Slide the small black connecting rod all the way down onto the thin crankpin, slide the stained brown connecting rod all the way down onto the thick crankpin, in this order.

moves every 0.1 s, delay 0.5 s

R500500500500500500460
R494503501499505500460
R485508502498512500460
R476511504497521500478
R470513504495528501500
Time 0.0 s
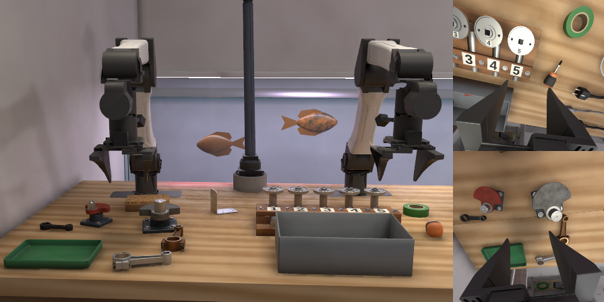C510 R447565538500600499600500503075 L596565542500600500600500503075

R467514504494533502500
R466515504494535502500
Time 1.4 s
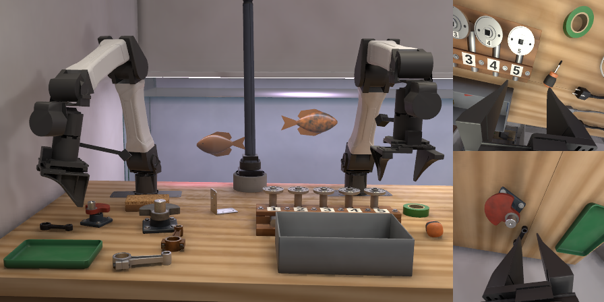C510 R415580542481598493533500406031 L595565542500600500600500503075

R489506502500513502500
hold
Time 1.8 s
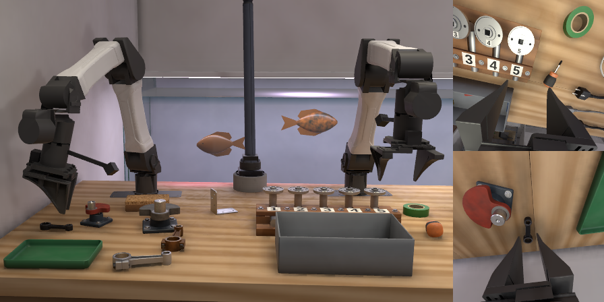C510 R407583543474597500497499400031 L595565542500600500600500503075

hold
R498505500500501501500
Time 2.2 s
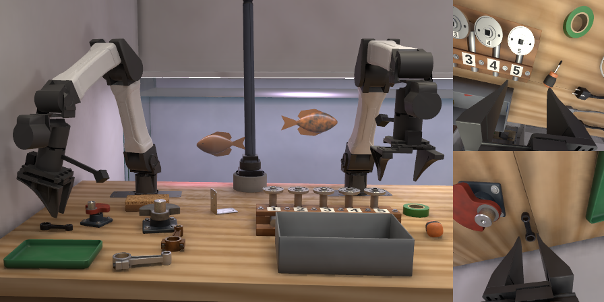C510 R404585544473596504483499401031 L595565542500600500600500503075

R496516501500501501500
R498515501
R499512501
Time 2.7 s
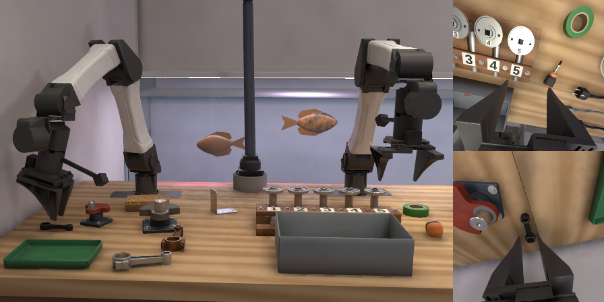C510 R403588544472596505483500402031 L595565542500600500600500503075

hold
R499501499500501500469
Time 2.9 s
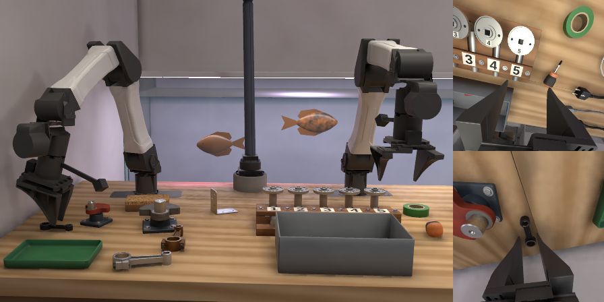C510 R403590544471596505482499402031 L595565542500600500600500503075

hold
hold
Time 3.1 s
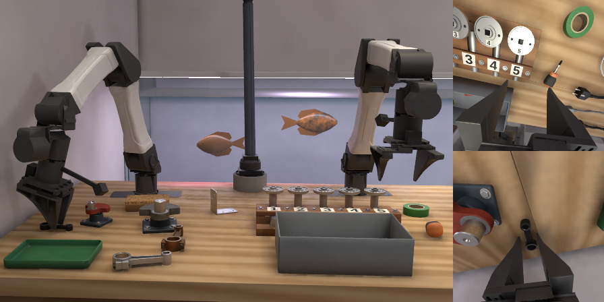C510 R403592544471596505482499402031 L595565542500600500600500503075

R500501500
hold
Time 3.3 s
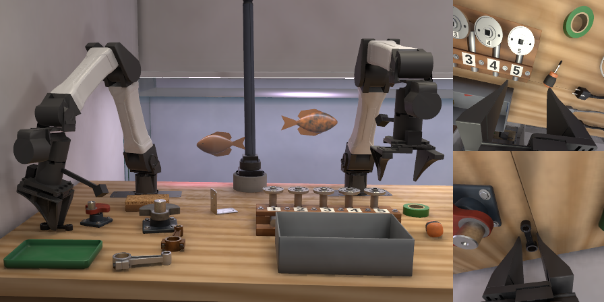C510 R403593544471596505482499402031 L595565542500600500600500503075

hold
R502491499
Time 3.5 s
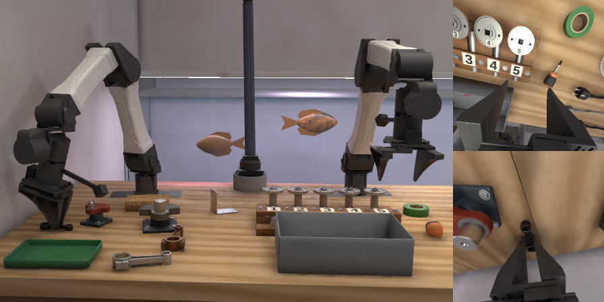C510 R403593544471596505482500402011 L595565542500600500600500503075

R505481498
R514470497
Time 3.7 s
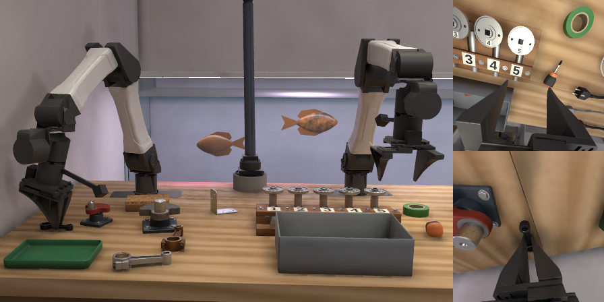C510 R403593544471596505482499402011 L595565542500600500600500503075

R524465499
R534467504
R540473509
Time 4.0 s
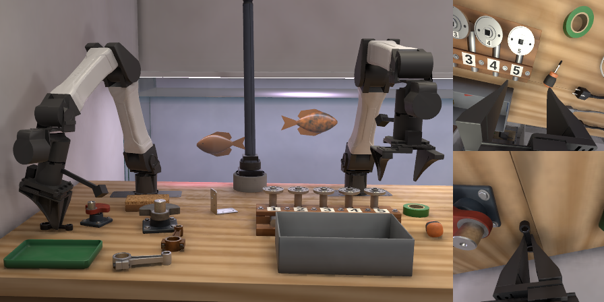C510 R403592544471596505482500402011 L595565542500600500600500503075

R540482514
R537489518
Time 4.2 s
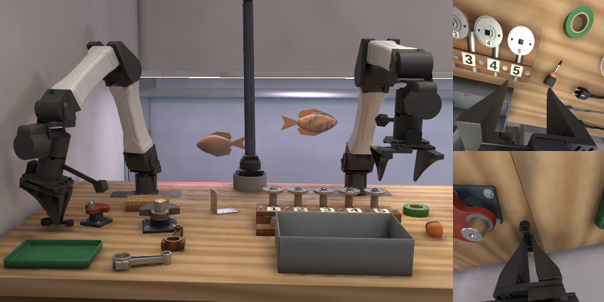C510 R404589544472596505482500402011 L595565542500600500600500503075

R529494518
R521497516
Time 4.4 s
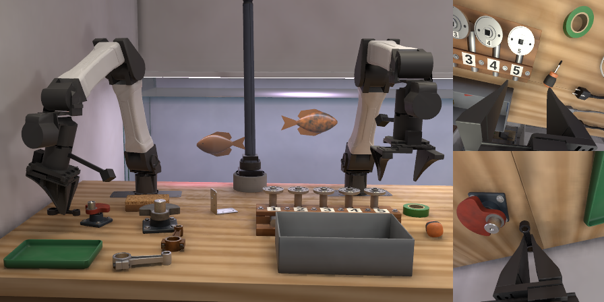C510 R410582543472596505482499402011 L595565542500600500600500503075

R512499510
hold
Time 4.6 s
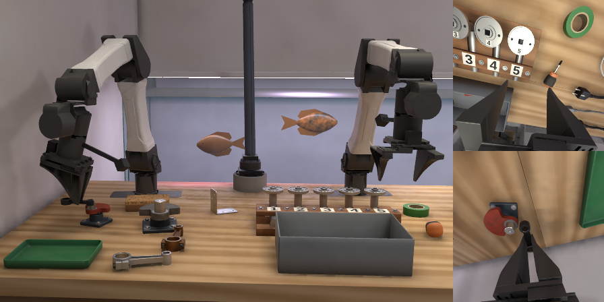C510 R420577546472596505481499402011 L595565542500600500600500503075

hold
hold
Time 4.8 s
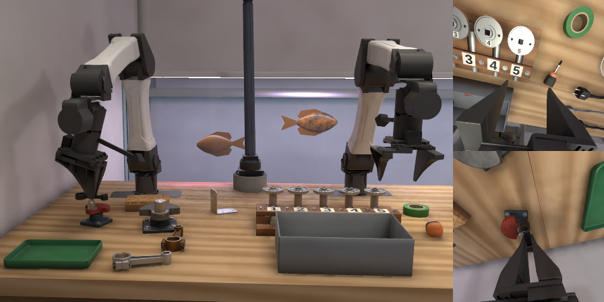C510 R426576549472596505482499402011 L595565542500600500600500503075

R500503499500500500500
R502506496
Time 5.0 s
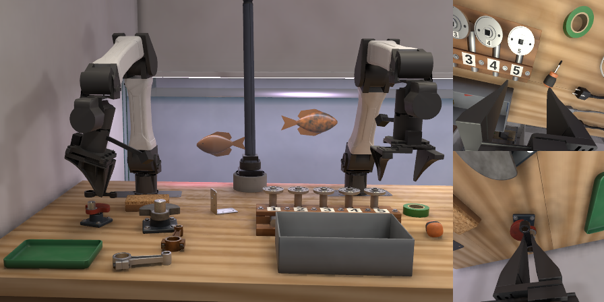C510 R428576551472596505482499402011 L595565542500600500600500503075

R501508496
R500507498501500500500
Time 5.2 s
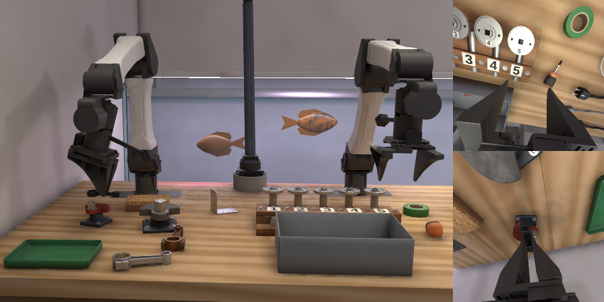C510 R429576552472596505482499402011 L596565542500600500600500503075

R500505499
hold
hold
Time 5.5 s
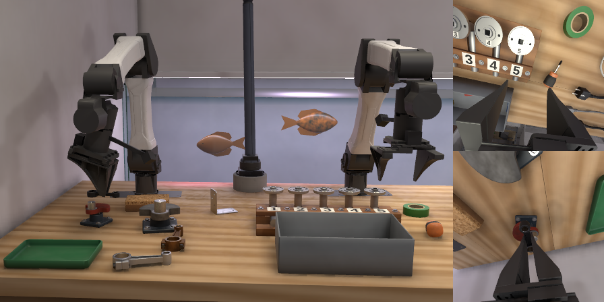C510 R429577551472596505482499402011 L595565542500600500600500503075

hold
R498502498
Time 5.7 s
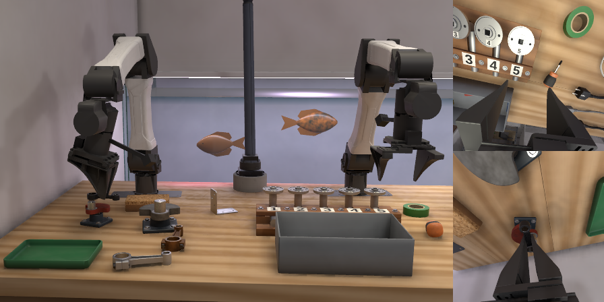C510 R429578551472596505482500402011 L595565542500600500600500503075

R496503497
R497503497
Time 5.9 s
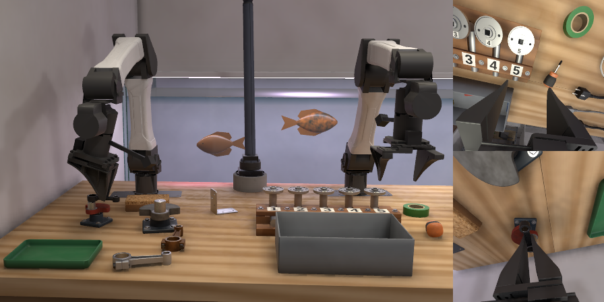C510 R429578551472596505482500402011 L596565542500600500600500503075

R497503497
R498503498
R499503499
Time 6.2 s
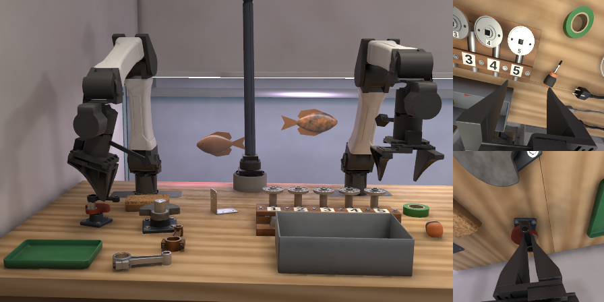C510 R429578551472596506482500402011 L595565542500600500600500503075

hold
hold
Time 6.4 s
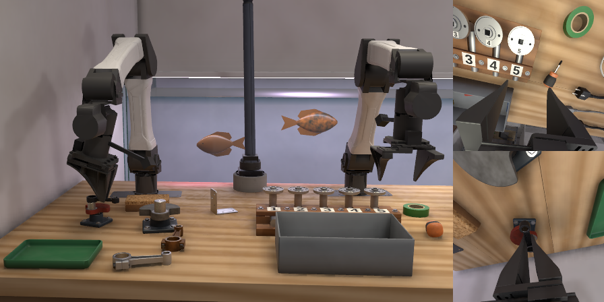C510 R429579550472596505482500402011 L595565542500600500600500503075

hold
R498505499
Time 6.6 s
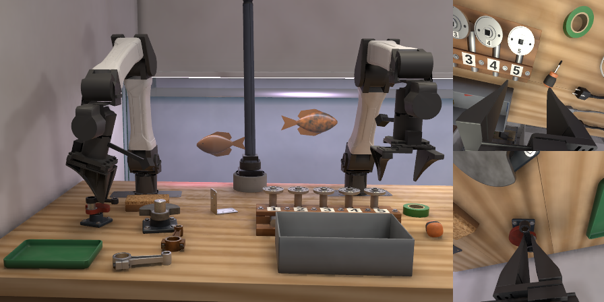C510 R428580550473596506482501402011 L595565542500600500600500503075

R498509499
R499510499
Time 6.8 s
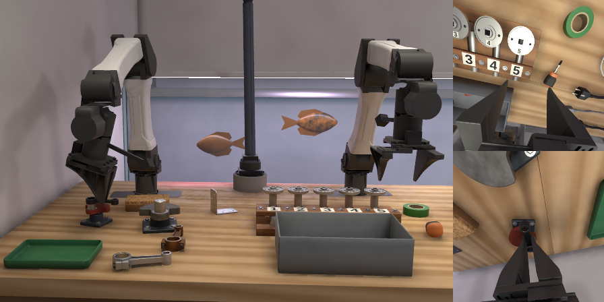C510 R428580550473596506482501402011 L595565542500600500600500503075

R499510499
R498507499
hold
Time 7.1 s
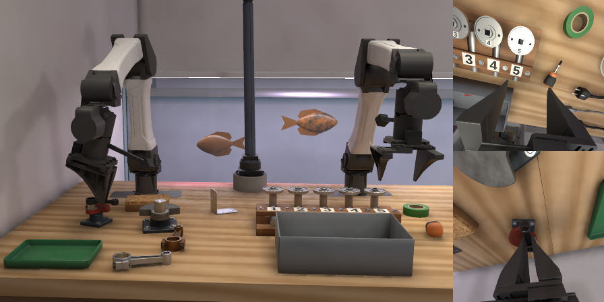C510 R428580550473596506482501402011 L595565542500600500600500503075

hold
R500500500500500500500
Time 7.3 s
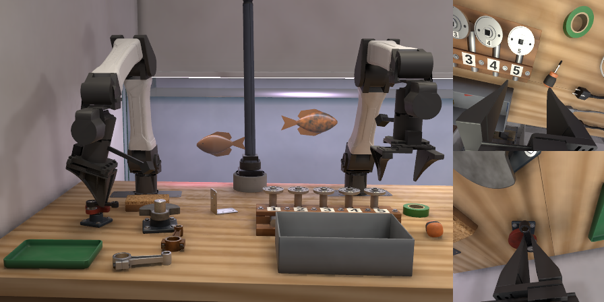C510 R428582550473596506482501402011 L595565542500600500600500503075

hold
hold
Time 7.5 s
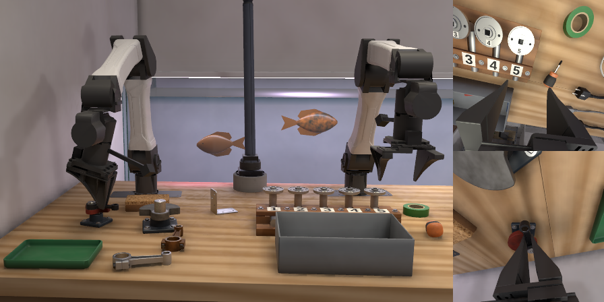C510 R428583550473596506482501402011 L595565542500600500600500503075

hold
R500501500500500500513
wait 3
R500498501
R500493501
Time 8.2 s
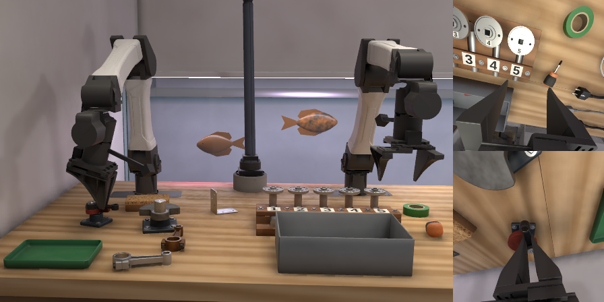C510 R429583550473596505482500402011 L595565542500600500600500503075

R502487499500500501500
R507484495
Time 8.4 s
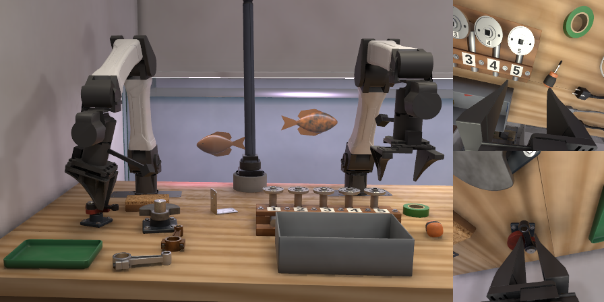C510 R429583549473596505482500402024 L595565542500600500600500503075

R515484489500496500512
R525489483500485500500
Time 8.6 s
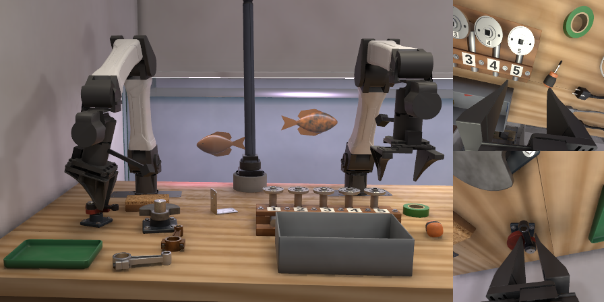C510 R428583549473596505482500402024 L595565542500600500600500503075

R532495480500475500500
R533499480501468501500
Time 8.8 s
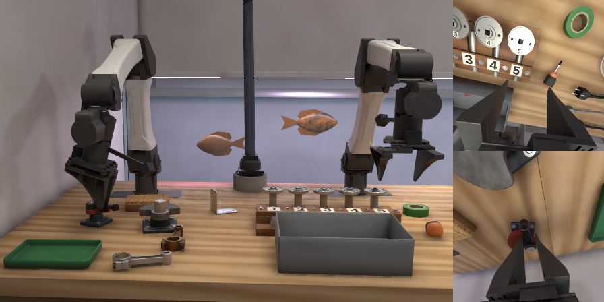C510 R429581549473596505482500402024 L596565542500600500600500503075

R532501479501465501500
R532502478500463501500
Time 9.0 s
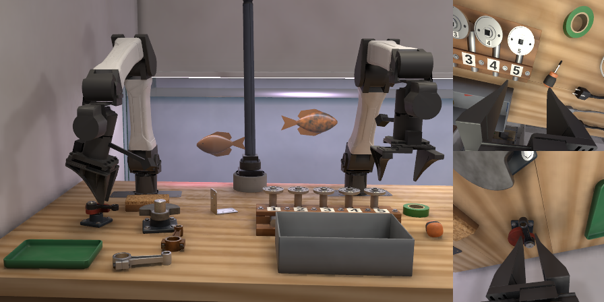C510 R430578548472596505482500402024 L595565542500600500600500503075

R531503479500463500500
R530504480500463500500
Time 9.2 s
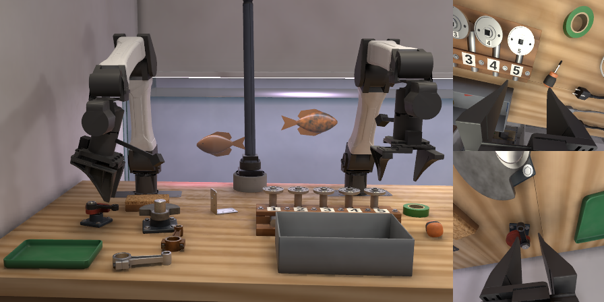C510 R436576545472596501494499400036 L595565542500600500600500503075

R529505481500463500500
R529506480500464500500
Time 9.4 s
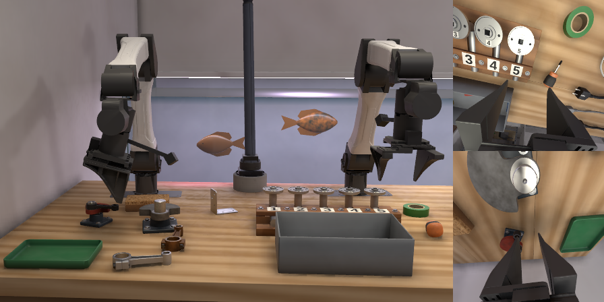C510 R442576541472596496515500401036 L595565542500600500600500503075

R529507479500463500500
R529508480500463500500
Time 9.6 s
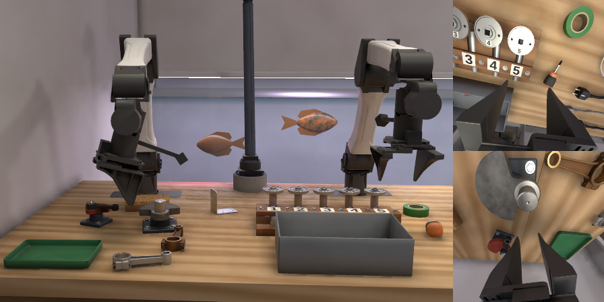C510 R448577537473596489539500408036 L595565542500600500600500503075

R527508482500464500500
R525508483500467500500
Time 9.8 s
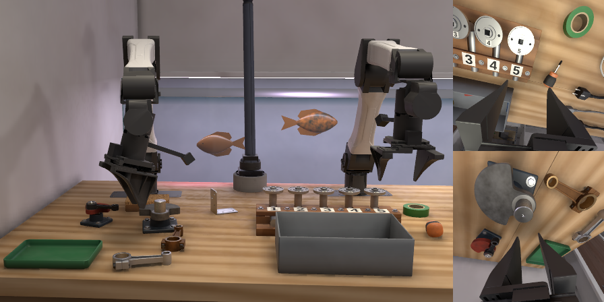C510 R455578533478596482564501423036 L595565542500600500600500503075

R522507486500472500500
R517506490499478500500
